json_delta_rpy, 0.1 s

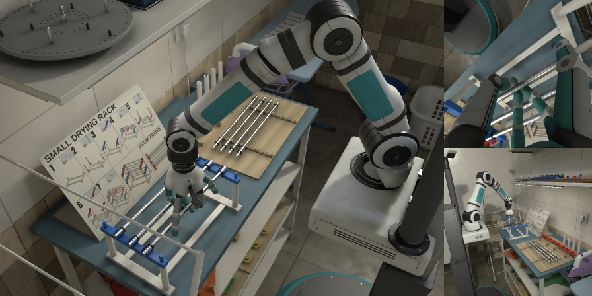R 480 287 1006, -1 1 -100, 100 -6 -1, 12, tips 0 -15 147, 89 -29 145, 8 11 147, -8 11 146, -89 -29 145. Base. Camera -2 918 1921, 38 -64 -67, -86 -51 0

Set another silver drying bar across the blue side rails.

{"arm": {"grip": 0.11, "thumb": {"thumb_x": 0.0, "thumb_y": -2.1, "thumb_z": -0.1}, "middle": {"middle_x": 2.2, "middle_y": 2.3, "middle_z": -0.1}, "ring": {"ring_x": -1.2, "ring_y": 2.3, "ring_z": 0.0}}}
